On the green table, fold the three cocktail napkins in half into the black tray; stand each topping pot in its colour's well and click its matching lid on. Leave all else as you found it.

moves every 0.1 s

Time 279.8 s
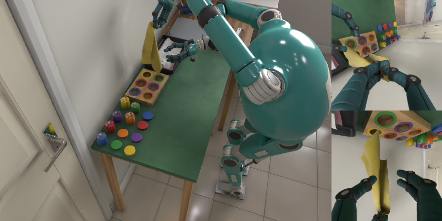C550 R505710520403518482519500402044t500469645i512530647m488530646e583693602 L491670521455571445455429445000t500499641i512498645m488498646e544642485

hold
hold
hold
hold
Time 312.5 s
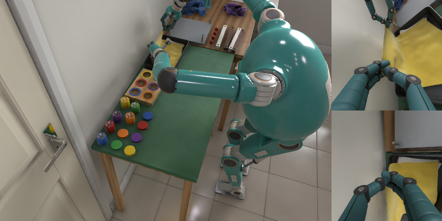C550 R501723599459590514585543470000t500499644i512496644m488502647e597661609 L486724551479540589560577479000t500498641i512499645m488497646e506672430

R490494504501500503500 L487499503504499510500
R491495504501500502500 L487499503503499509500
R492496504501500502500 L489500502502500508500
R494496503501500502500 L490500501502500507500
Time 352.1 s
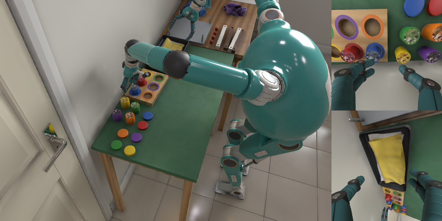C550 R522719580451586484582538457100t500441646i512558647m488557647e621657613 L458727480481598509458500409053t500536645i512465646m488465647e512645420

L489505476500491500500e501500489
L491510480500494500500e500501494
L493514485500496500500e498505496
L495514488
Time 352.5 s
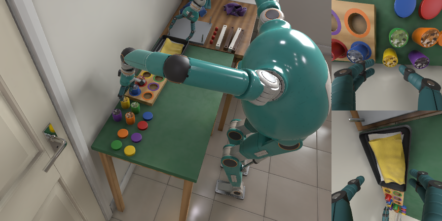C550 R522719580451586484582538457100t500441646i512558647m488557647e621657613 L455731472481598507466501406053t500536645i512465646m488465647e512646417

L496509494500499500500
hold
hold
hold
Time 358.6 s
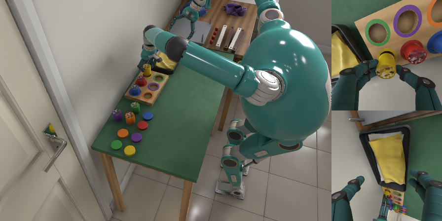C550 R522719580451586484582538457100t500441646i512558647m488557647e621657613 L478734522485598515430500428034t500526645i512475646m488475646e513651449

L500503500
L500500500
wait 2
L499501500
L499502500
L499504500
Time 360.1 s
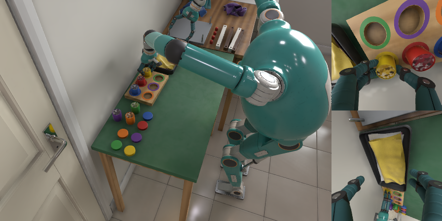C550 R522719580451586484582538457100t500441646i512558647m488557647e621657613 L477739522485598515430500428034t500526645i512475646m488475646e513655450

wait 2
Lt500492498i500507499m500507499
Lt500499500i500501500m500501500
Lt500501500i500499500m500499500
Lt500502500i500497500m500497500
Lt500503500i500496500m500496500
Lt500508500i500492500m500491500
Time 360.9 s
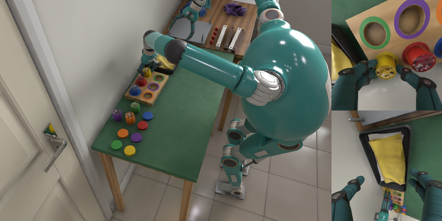C550 R522719580451586484582538457100t500441646i512558647m488557647e621657613 L477740522485598515430500428040t500529645i512472647m488472647e513655450

Lm500493500
L500499500
hold
hold
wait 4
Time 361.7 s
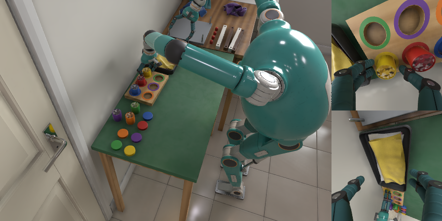C550 R522719580451586484582538457100t500441646i512558647m488557647e621657613 L477739522485598515430500428053t500536645i512465646m488465647e513655450

L500492500
L500484500
L500479499
L499479495499498500500
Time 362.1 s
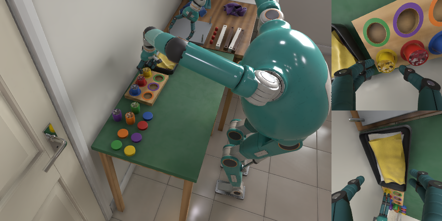C550 R522719580451586484582538457100t500441646i512558647m488557647e621657613 L477734522485598515430500428053t500536645i512465646m488465647e513652448

L497481487499496500500
L495485478500495500500
L494491472500495500500
L494497470500495500500
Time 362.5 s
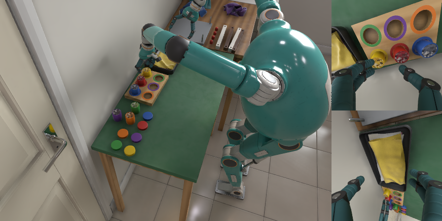C550 R522719580451586484582538457100t500441646i512558647m488557647e621657613 L476727513484598514435500424053t500536645i512465646m488465647e513646441

L494500468500495499500
L493500466500494499500e500491474
L492500463500494500500
L492500461499494500500
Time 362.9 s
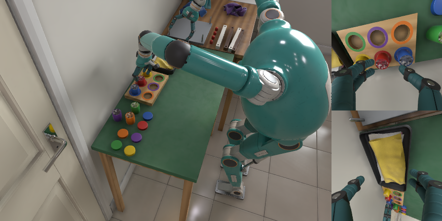C550 R522719580451586484582538457100t500441646i512558647m488557647e621657613 L472727498483598513442501418053t500536645i512465646m488465647e513642429

L492501459499494500500
L492499459500494500500
L492499458500494500500
L492500459500494500500
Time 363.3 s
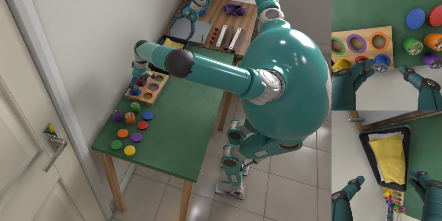C550 R522719580451586484582538457100t500441646i512558647m488557647e621657613 L469727480482598511450501413053t500536645i512465646m488465647e514641415

L492500461499494500500
L493500462499494500500
L493500465500495500500
L494500467500495500500e505507474
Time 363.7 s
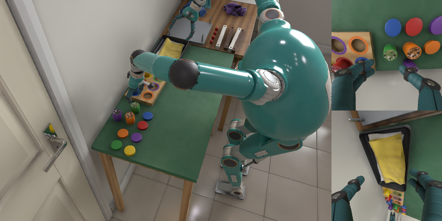C550 R522719580451586484582538457100t500441646i512558647m488557647e621657613 L465727463481598509457501409053t500536645i512465646m488465647e517641402

L494500470499495500500
L495501474500495500500
L495504478500496500500
L496510481499497500500
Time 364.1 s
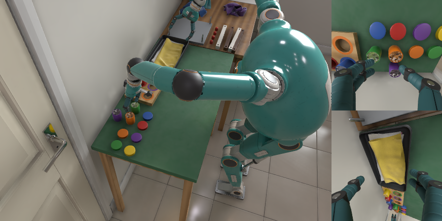C550 R522719580451586484582538457100t500441646i512558647m488557647e621657613 L463728452481598508464501407053t500536645i512465646m488465647e519643394

L497513484499497500500
L498514488500498500500
L499509493
hold
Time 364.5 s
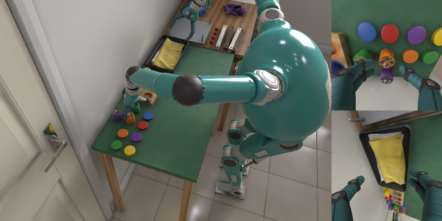C550 R522719580451586484582538457100t500441646i512558647m488557647e621657613 L462733446480598507467500406053t500536645i512465646m488465647e519646391

hold
hold
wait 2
L500503500
L499505500
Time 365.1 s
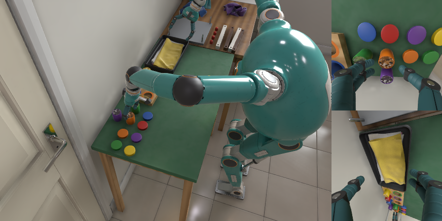C550 R522719580451586484582538457100t500441646i512558647m488557647e621657613 L462733446480598507467500406053t500536645i512465646m488465647e519646392

L499507500
L499509500
L500510500
L500510500
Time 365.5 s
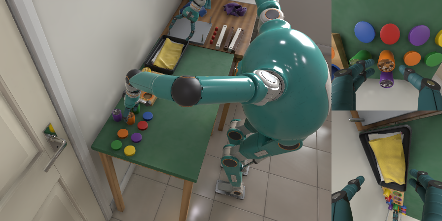C550 R522719580451586484582538457100t500441646i512558647m488557647e621657613 L462737446480598507467500406053t500536645i512465646m488465647e518647392

L500510500
L500509500
L500507500
L500506500
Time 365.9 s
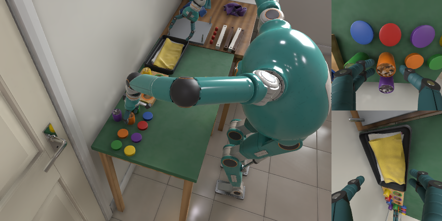C550 R522719580451586484582538457100t500441646i512558647m488557647e621657613 L462740446480598507467500406053t500536645i512465646m488466647e517649393

L500505501
L501504501m500498500
Lm500497500
hold
Lt500496500i500504500m500503500
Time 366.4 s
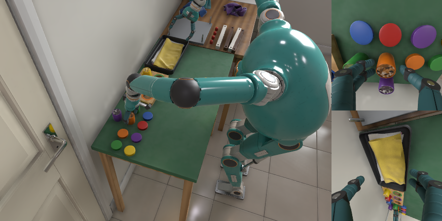C550 R523719580451586484582538457100t500441646i512558647m488557647e621657613 L462741446480598508467501406052t500536645i512466646m488467646e517649392

Lt500495500i500505500m500504500
Lt500495500i500505500m500504500
Lt500495500i500505500m500504500
Lt500495500i500505500m500504500
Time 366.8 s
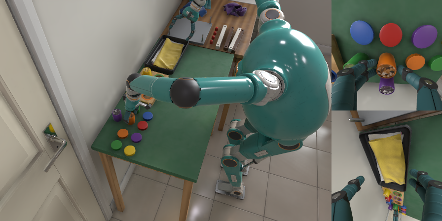C550 R523719580451586484582538457100t500441646i512558647m488557647e621657613 L462741446480598508467501406042t500530646i512471647m488472646e517649393

Lt500495500i500505500m500504500
Lt500495500i500505500m500504500
Lt500497499i500502500m500501500
Lt500491497i500506498m500505499
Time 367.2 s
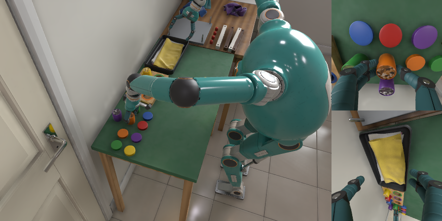C550 R522719580451586484582538457100t500441646i512558647m488557647e621657613 L462742446480598507467500406036t500527646i512474647m488474646e517649393

Lt500485495i500510497m500510497
Lt500484495i500512497m500512497
Lt500484495i500513497m500513497
Li500513496
hold
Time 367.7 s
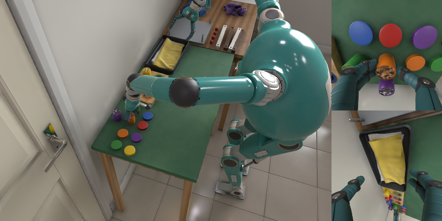C550 R522719580451586484582538457100t500441646i512558647m488557647e621657613 L462742446480598507467500406034t500526645i512475646m488475646e517649393

hold
L499492500
L499484500
L500479500
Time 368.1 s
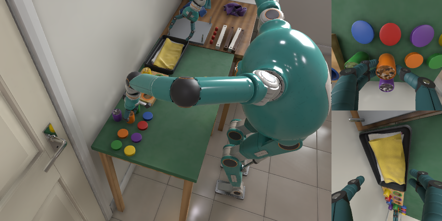C550 R522719580451586484582538457100t500441646i512558647m488557647e621657613 L462738446480598507467500406034t500526645i512475646m488475646e517648392

L501476501
L502473505500501500500
L504473510500503499500
L508480517500506499500
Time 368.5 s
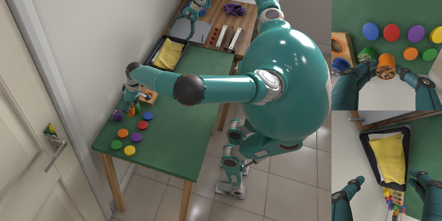C550 R522719580451586484582538457100t500441646i512558647m488557647e621657613 L463727448481598508465500406034t500526645i512475646m488475646e519644391

L511488522500508500500
L514495527500509500500
L515498531500511500500
L516499534500512500500
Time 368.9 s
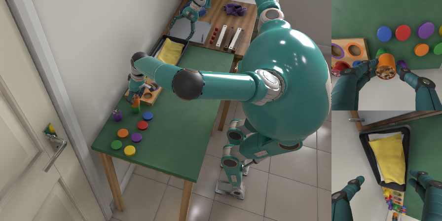C550 R522719580451586484582538457100t500441646i512558647m488557647e621657613 L469724460482598510452500412034t500526645i512475646m488475646e518643396

L517499535500512500500
L517500534501512500500e495496520
L516500532501511500500
L514503528500510500500
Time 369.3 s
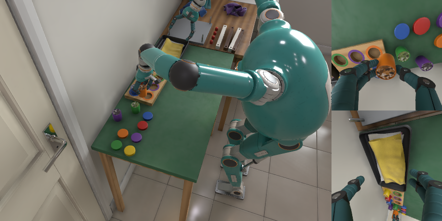C550 R522719580451586484582538457100t500441646i512558647m488557647e621657613 L476724475484598513437500422034t500526645i512475646m488475646e516641404

L513508525500508500500
L509515517501505499500
L505518509501503499500
L502520503
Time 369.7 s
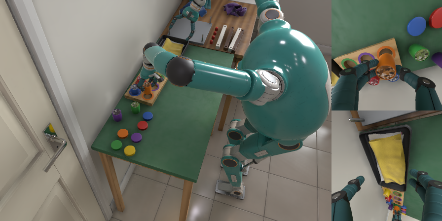C550 R522719580451586484582538457100t500441646i512558647m488557647e621657613 L480730483486598515430501428034t500526645i512475646m488475646e514644410

L500517501
L500511500
hold
hold
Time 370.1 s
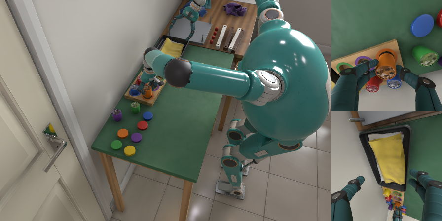C550 R522719580451586484582538457100t500441646i512558647m488557647e621657613 L480735483486598515430501428034t500526645i512475646m488475646e512646411

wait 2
L500501500
L500502500
L500504500
L500505500
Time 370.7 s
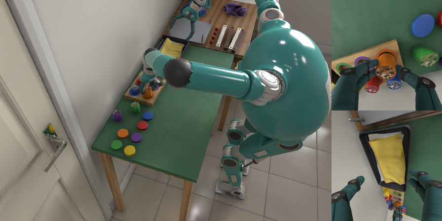C550 R522719580451586484582538457100t500441646i512558647m488557647e621657613 L480735483486598515430501428034t500526645i512475646m488475646e512646411

L500506500
L500506500
L500507500
L500507500
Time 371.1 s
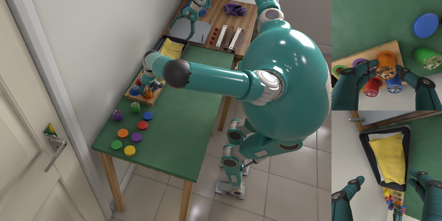C550 R522719580451586484582538457100t500441646i512558647m488557647e621657613 L480738483486598515430501428034t500526645i512475646m488475646e512648412

L500506500
L500504500
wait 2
Lt500492498i500506498m500506498
L500500500t500499500i500501500m500501500
Lt500501500i500499500m500499500
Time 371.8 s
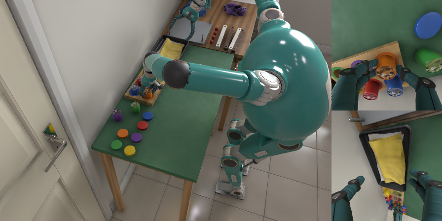C550 R522719580451586484582538457100t500441646i512558647m488557647e621657613 L480740483486598515430501428037t500528645i512473646m488474646e511648412

Lt500503500i500497500m500497500
L500500500t500503500i500496500m500496500
Lt500508500i500492500m500492500
hold
hold
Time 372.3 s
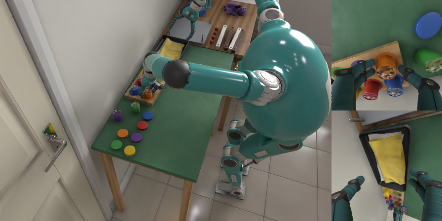C550 R522719580451586484582538457100t500441646i512558647m488557647e621657613 L480740483486598515430501428051t500535645i512466646m488467646e511648412

L500491500e503491502
L500483500e504489500
L498477499500499501500
L495477495499498500500
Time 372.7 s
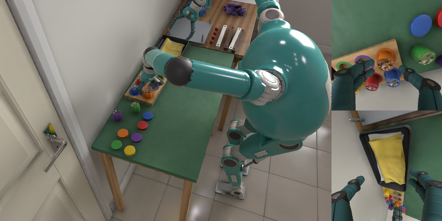C550 R523719580451586484582538457100t500441646i512558647m488557647e621657613 L480732482485598515431500428053t500536645i512465646m488466646e513645411

L488481488500496500500
L481487482500494500500
L478493477500491500500
L476498475500490500500
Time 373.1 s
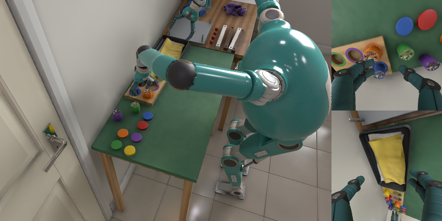C550 R522719580451586484582538457100t500441646i512558647m488557647e621657613 L471727474484598513439501421053t500536645i512465646m488465646e514643406

L474500472499490500500
L473501471499489500500
L472501472500489500500
L473500473500490500500
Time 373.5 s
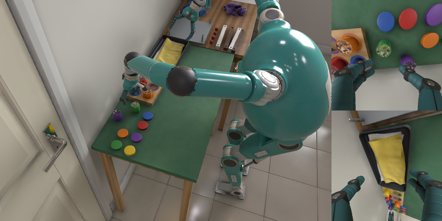C550 R522719580451586484582538457100t500441646i512558647m488557647e621657613 L459727462482598510453501412053t500536645i512465646m488465646e514646402

L475500474500490500500
L478501477500491501500
L481504481499493501500
L484508484499495500500e498504503
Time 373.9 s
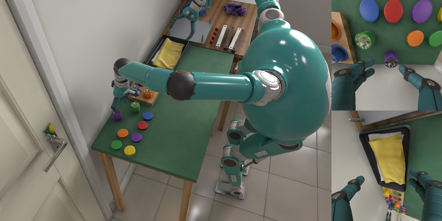C550 R522719580451586484582538457100t500441646i512558647m488557647e621657613 L450729452481598508464500407053t500536645i512465646m488465646e514649400

L487512487500496500500
L490513491
L495509494500499500500
hold
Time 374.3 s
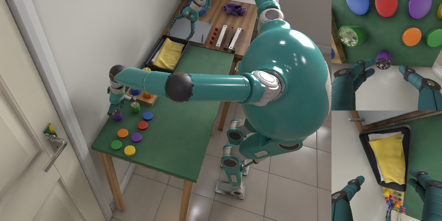C550 R522719580451586484582538457100t500441646i512558647m488557647e621657613 L446733449481598507467501406053t500536645i512465646m488465646e513652401

L500500500
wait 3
L500502502
L500504504
L499507505
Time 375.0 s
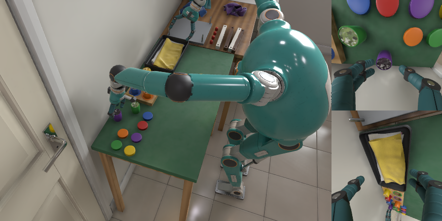C550 R522719580451586484582538457100t500441646i512558647m488557647e621657613 L446734449481598507467501406053t500536645i512465646m488465646e513652402

L499508505
L500509503
L500509501
L500510500
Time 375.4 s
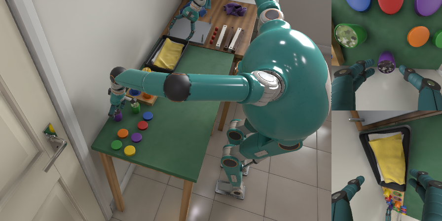C550 R522719580451586484582538457100t500441646i512558647m488557647e621657613 L446738451481598507467501406053t500536645i512465646m488465646e511654403

L500510500
L500509500
L500506500
L500503500
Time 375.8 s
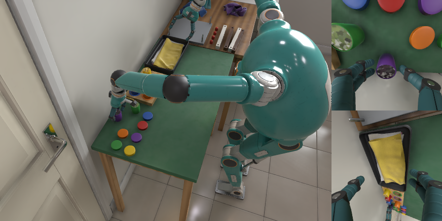C550 R522719580451586484582538457100t500441646i512558647m488557647e621657613 L446741451481598507467501406053t500536645i512465646m488465646e511656404

hold
hold
Lt500496500i500504500m500504500
Lt500495500i500505500m500505500
Lt500495500i500505500m500505500
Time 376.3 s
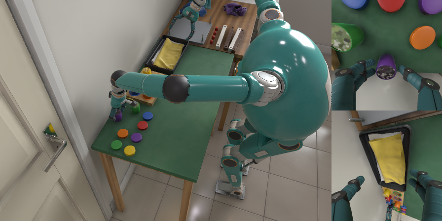C550 R522719580451586484582538457100t500441646i512558647m488557647e621657613 L446742451481598507467501406048t500533645i512468646m488468647e511656404

Lt500495500i500505500m500505500
Lt500495500i500505500m500505500
Lt500495500i500505500m500505500
Lt500495500i500505500m500505500
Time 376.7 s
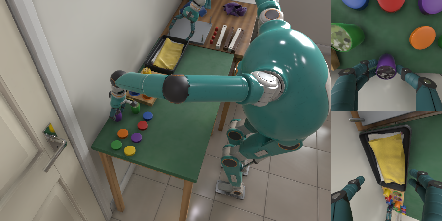C550 R522719580451586484582538457100t500441646i512558647m488557647e621657613 L446742451481598507467501406038t500528646i512473647m488473647e511656404

Lt500499500i500501500m500501500
Lt500494498i500504499m500504499
Lt500487496i500509498m500509498
Lt500483494i500512496m500513496
Li500513496
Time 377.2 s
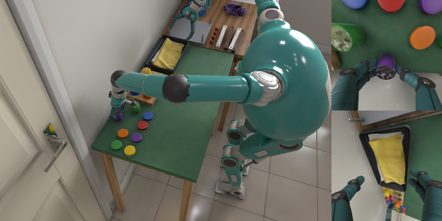C550 R522719580451586484582538457100t500441646i512558647m488557647e621657613 L446742451481598507467501406034t500526645i512474647m488475647e511656404

Lt500484495i500513496m500513496
hold
hold
L500493500
L500486500
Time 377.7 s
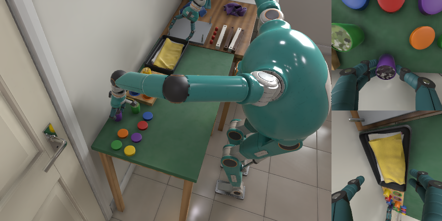C550 R522719580451586484582538457100t500441646i512558647m488557647e621657613 L446741451481598507467501406034t500526645i512475646m488475646e511655404

L500481500
L500479500
L501477502
L503476505500502500500
